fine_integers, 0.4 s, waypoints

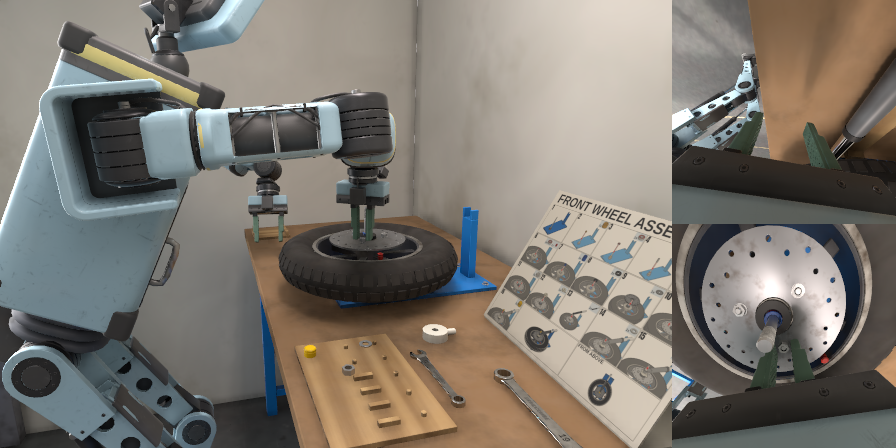R 492 25 153, -1 0 -100, 80 -60 0, 20. L 317 359 70, -9 -40 -91, 98 -19 -1, 57. Base. Camera 158 -994 449, 25 94 -25, 97 -26 -2
49218,2535,15279,28134,13971,-160,2008,31685,35950,6998,21968,18092,-4734,5700,0,0,0

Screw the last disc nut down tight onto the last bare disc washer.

49254,2525,15242,27387,15370,-151,2008,31751,35931,7007,21968,18092,-4732,5700,-17,-23,1
